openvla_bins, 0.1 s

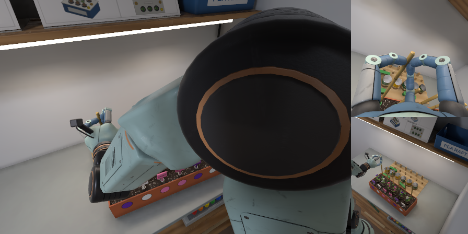R -239 3 544, -40 -54 74, 92 -24 32, 6, tips 0 -15 132, 9 6 130, -5 5 132. Base. Camera 1574, 0 -77 -63

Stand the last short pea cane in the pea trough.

129 128 127 128 128 128 0 128 128 128 128 128 128 128 128 128 128 128 128
